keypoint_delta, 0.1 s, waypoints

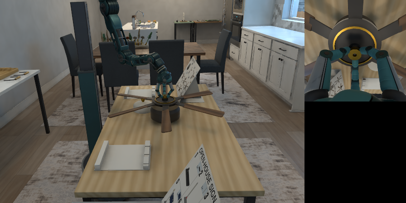R 60 560 1502, 1 100 0, -86 1 51, 28, tips 0 -23 152, 18 11 152, -20 12 152. Base. Camera 723, -1 37 93, 100 3 0

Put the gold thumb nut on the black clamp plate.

R500501500487500507512499492t500517492i483491492m520493490 B500500500
